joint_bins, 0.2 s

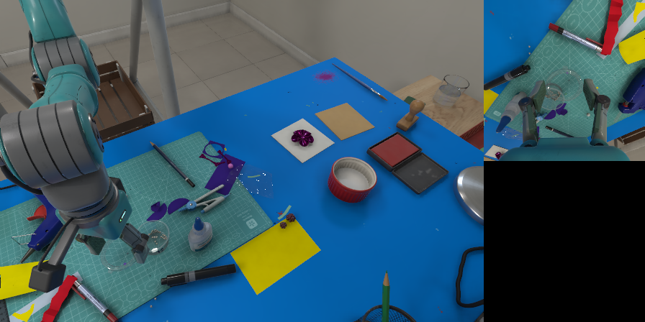R joints 6 34 81 -1 -113 36, 964 -79 60, 3 -2 -100, -69 -73 0, 63. Camera 1226 -34 510, -53 37 -76, 55 84 3

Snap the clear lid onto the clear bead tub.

118 125 134 128 125 138 144
